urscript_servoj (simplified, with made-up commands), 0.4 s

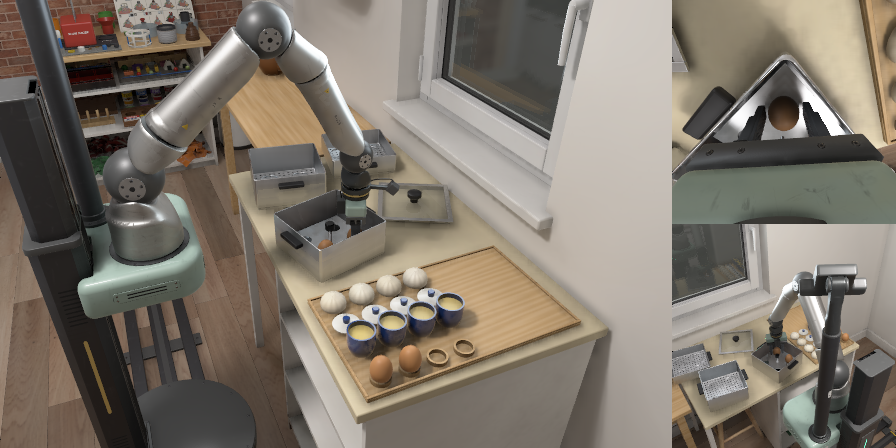R joints 10 41 10 113 -14 28 33, 512 -13 42, 0 0 -100, -38 -92 0, 52. Torso joints 494. Base. Camera 52 -1066 837, 30 78 -55, 93 -37 -1
servoj([0.1700, 0.7130, 0.1747, 1.9650, -0.2433, 0.4846, 0.5707])
rq_move(133)
set_torso([0.494])
set_base([0.000, 0.000, 0.0000])

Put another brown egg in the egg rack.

servoj([0.1738, 0.6962, 0.1802, 1.9657, -0.2380, 0.5031, 0.5663])
rq_move(119)
